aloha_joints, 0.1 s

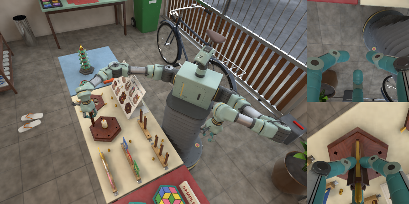R joints 99 64 -99 64 -122 110 -32, 510 -565 176, 1 0 -100, -100 7 -1, 8, tips 0 -11 145, 10 6 146, -12 6 146. L joints 117 49 -88 133 -101 116 -44, 329 201 302, 0 0 -100, 0 -100 0, 33, tips 0 24 147, 21 -12 147, -21 -12 147. Torso joints 320. Base. Camera 1010 120 1241, -60 -26 -76, -47 88 7
[2.040, 0.863, -1.532, 2.315, -1.756, 2.021, -0.765, 0.23, 0.000, 0.024, 0.147, 0.021, -0.012, 0.147, -0.021, -0.012, 0.147, 1.728, 1.114, -1.731, 1.112, -2.122, 1.918, -0.553, 0.05, 0.000, -0.011, 0.145, 0.010, 0.006, 0.146, -0.012, 0.006, 0.146, 0.320, 0.000, 0.000, 0.000]

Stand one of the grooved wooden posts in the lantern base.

[2.040, 0.863, -1.532, 2.315, -1.756, 2.021, -0.765, 0.23, 0.000, 0.024, 0.147, 0.021, -0.012, 0.147, -0.021, -0.012, 0.147, 1.710, 1.117, -1.724, 1.117, -2.115, 1.900, -0.542, 0.15, 0.000, 0.011, 0.131, -0.021, -0.007, 0.122, 0.019, -0.012, 0.120, 0.320, 0.000, 0.000, 0.000]
